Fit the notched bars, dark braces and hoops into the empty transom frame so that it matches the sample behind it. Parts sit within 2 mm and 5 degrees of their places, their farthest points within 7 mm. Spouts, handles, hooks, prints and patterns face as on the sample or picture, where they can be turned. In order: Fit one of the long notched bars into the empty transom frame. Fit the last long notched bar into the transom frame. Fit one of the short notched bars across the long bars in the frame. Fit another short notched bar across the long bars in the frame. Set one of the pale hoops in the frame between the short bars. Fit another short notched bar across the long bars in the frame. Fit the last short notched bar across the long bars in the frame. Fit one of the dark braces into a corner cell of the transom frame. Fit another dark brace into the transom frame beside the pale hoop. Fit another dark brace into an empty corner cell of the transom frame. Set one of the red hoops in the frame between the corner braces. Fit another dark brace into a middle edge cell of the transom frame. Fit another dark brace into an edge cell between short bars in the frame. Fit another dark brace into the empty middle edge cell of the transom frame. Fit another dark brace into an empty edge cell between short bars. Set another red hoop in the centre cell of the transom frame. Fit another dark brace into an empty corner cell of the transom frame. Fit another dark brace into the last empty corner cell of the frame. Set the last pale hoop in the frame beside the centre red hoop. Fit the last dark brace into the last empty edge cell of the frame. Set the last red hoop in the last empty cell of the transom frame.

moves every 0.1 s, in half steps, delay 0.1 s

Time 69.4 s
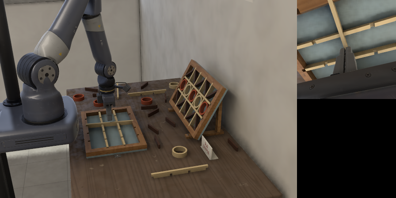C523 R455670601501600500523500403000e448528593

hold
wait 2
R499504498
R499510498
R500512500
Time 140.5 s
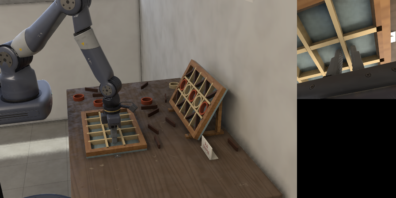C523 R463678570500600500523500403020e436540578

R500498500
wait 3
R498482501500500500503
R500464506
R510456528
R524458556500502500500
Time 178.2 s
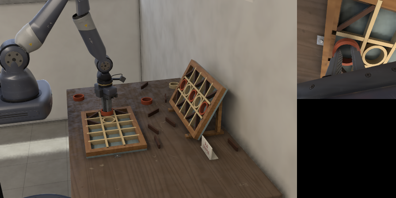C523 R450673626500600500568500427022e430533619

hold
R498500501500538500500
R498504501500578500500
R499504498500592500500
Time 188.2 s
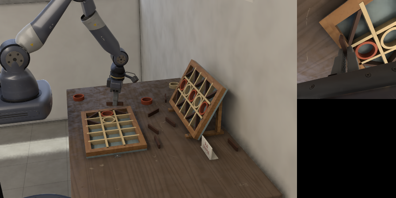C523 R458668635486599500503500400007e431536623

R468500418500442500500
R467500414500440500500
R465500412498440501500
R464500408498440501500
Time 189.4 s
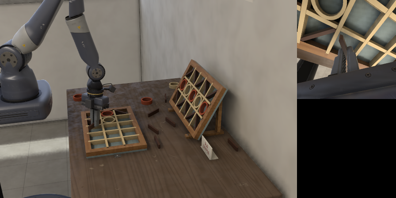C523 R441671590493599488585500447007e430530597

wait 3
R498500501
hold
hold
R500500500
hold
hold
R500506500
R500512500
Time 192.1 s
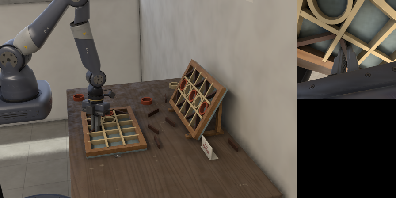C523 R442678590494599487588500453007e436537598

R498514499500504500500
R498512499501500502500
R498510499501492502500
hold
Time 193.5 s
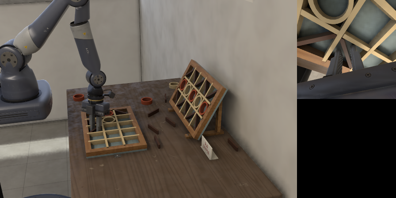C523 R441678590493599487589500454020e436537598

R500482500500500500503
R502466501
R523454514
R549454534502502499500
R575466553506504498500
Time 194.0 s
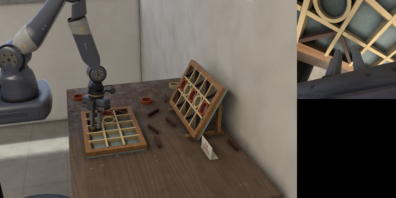C523 R444672592493599487589500454023e431531599

R593482565505506496500
R599492570505508496500
R601496571507510496500
R601498571509510495500
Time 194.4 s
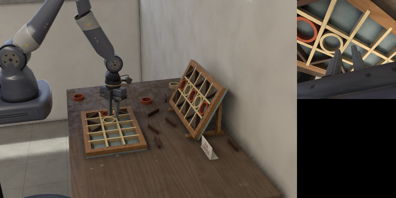C523 R462667605495599491587500450023e431532606

R599500570509510493500
R601502571507510494500
R598504568507508494500
R585506559505506496500
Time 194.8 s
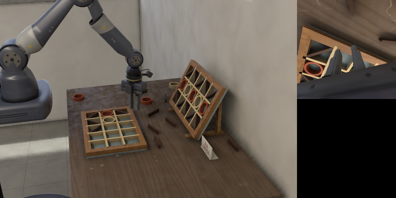C523 R485667622497600496582500443023e438540613

R572508548505506496500
R551512533
R531512520
R513506509501500498500
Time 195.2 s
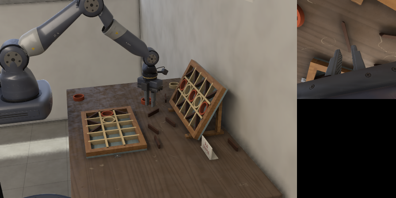C523 R501669633499600500580500440023e443551618

hold
hold
hold
hold
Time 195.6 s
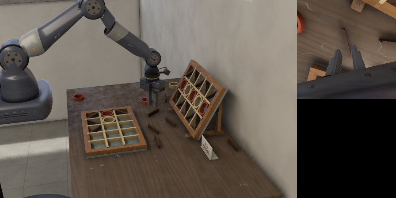C523 R502670634500600500580500440023e444552618

hold
R498498499
hold
R498498499
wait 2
R500518500500506500500
R503536503500510500500
R503538503
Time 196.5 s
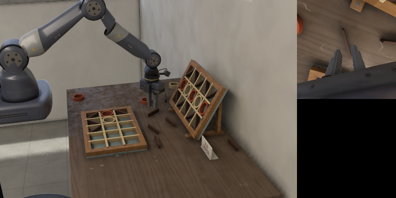C523 R502672634500600500578500438023e445553619

R502532499500502500500
R499524498500502500500
R499516498
hold
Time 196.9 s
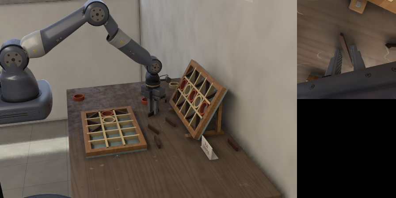C523 R503679635500600500577500436023e447559619

hold
hold
R498498501500500500477
hold
hold
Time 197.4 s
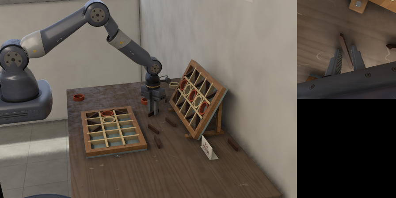C523 R503680635500600500577500436020e448560620

hold
hold
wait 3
R499482498
R496466493
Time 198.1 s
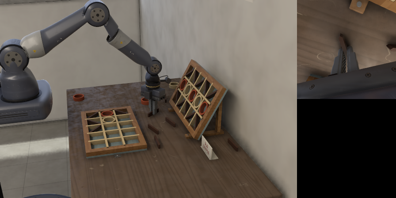C523 R503680635500600500577500436007e448560620

R485456471500498500500
R472456444500496500500
R458466418500496500500
R449480400500494500500
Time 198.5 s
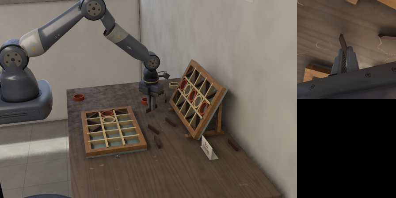C523 R500671629500600500578500437007e444551616

R445490393500492500500
R445494393500490500500
R445496393500490500500
R448498396500492500500
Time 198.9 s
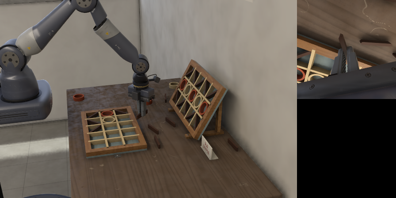C523 R489669606500600500581500442007e440542603

R453504407498494501500
R460506424498494501500
R473508447
R480508466
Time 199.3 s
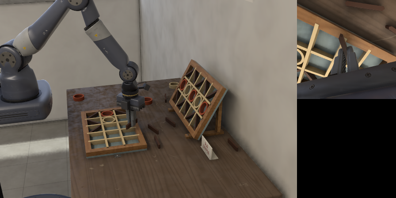C523 R480669586500600500585500447007e437539590

R491506484
hold
hold
R498498501500498500500
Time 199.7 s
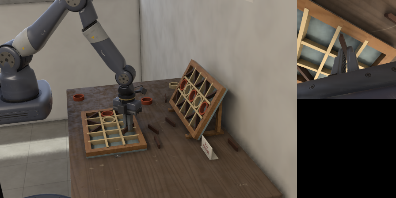C523 R477671581500600500585500447007e437539587

R498498501
hold
hold
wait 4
R501506502
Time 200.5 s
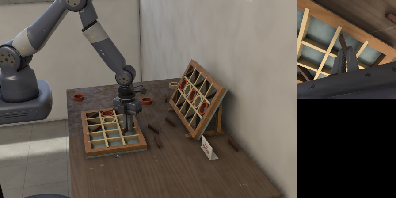C523 R477671581500600500585500447007e437539587

R501512502
R498512501
R498508501
hold
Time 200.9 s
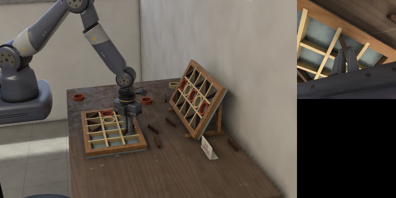C523 R477673582500600500585500447007e438540587

R500500500
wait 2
R498504499500498500500
R498508499500494500500
R500512500500490500500
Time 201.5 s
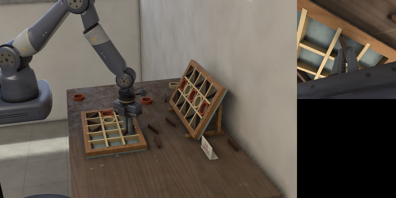C523 R477674582500600500585500448007e439541587

R498518501500488500500
R498524501
R498526501
R498522501
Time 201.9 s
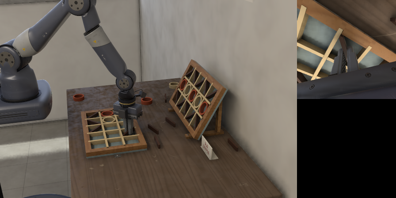C523 R478676582500600500588499452007e440543587

R498518501
R498516501500500500500
R498514501500504500500
R498512501500500500500
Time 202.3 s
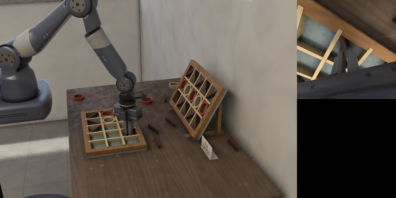C523 R478678582500600500588500452007e441544587

R498510501500492500500
R498508501
hold
hold
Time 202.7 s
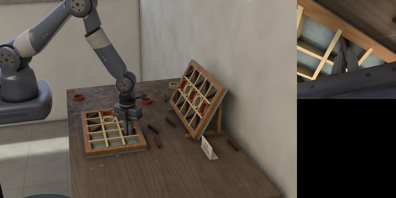C523 R478678582500600500588500452007e441544587

R498504501500494500513
R498500501
hold
R498498499
hold
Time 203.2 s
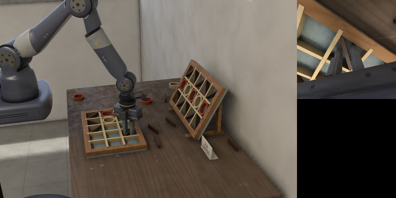C523 R478678582500600500589500454020e441544587

hold
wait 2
R498486501
R498472501
R498468501502500499500
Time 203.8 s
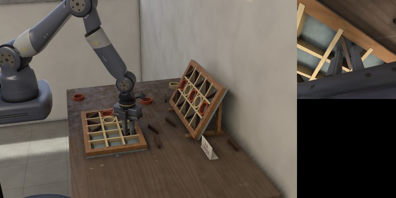C523 R477677582500600500589500454020e440543587

R498476501
R499488498
R499496498
hold
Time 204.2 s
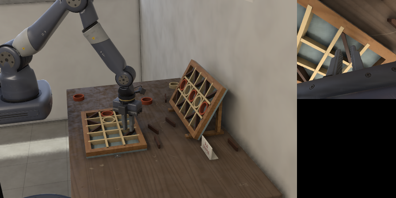C523 R477672582500600500589500455020e437540587

hold
R498500501500500500480
hold
hold
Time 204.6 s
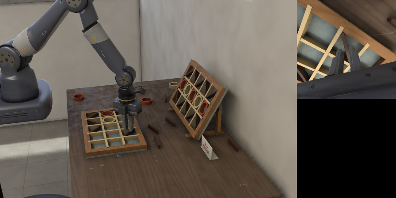C523 R477672582500600500589500454011e437540587

hold
hold
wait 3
R500504500
R500508500
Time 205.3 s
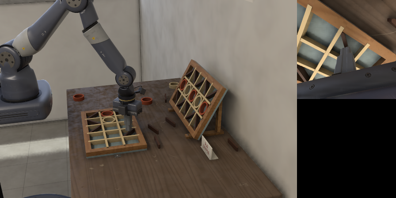C523 R477672582500600500589500455000e437540587

R500510500
R498512501
R498512501
R498510501
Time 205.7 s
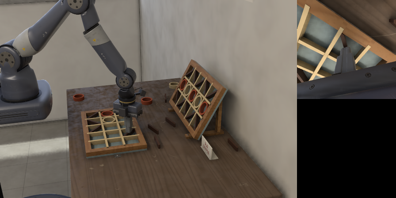C523 R477674582500600500589500454000e439541587

R498512501
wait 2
R498504501
R498496501
R498484501
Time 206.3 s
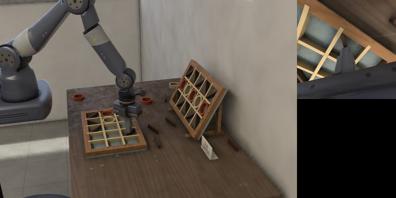C523 R477674582500600500589500454000e439541587

R500476500
R499482498
R498494499
hold
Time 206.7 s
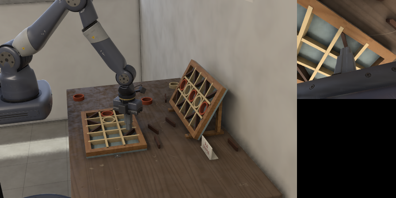C523 R478671582500600500589500455000e437539587

R498498501
R501496502500500500522
R511488509498492501500
R526480520498482501500
R547480534496468501500
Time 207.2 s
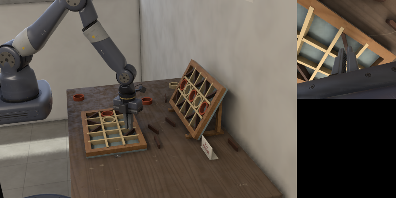C523 R478670583500600500590500457010e437539588

R564484544494456502500
R567490547492452502500
R568494549492448500500
R568496549494446500500
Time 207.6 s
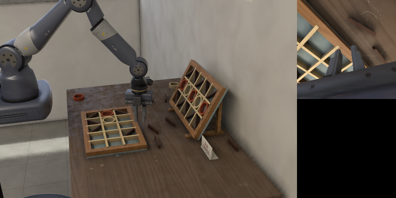C523 R491666592499600496599500485022e440542596

R567498547493446498500
R567502547493448498500
R570504549493448498500
R567506545495454497500
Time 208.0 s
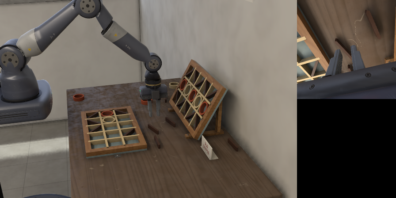C523 R506666603503599490597500525022e445549604

R557508538495464495500
R542510530497474497500
R526512520499484498500
R510508507499494498500
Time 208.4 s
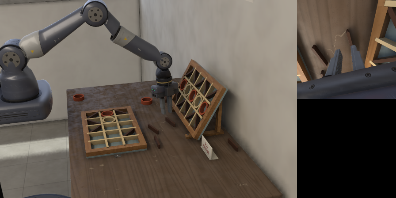C523 R519668612507599488585500552022e449558609

hold
hold
hold
R499498498
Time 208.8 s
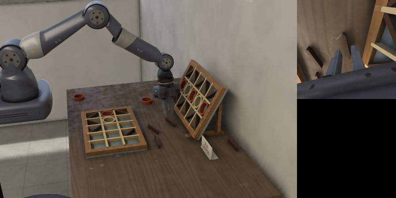C523 R520669613508599488584500554022e450560610

hold
R499508498500504500500
R499528498500510500500
R499538498500512500500
R498538499500508500500
R498528499500504500500
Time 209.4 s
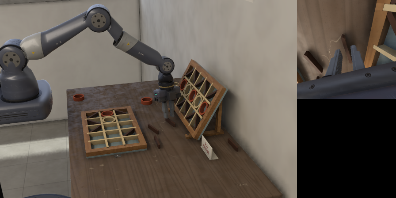C523 R521674613507599487587500549022e451564610

R498518499
R500510500
hold
hold
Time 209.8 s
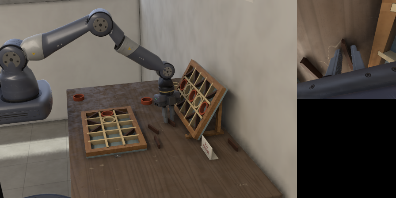C523 R521679612507599487588500548022e452568611

hold
R498498499
R498498499500500500478
hold
hold
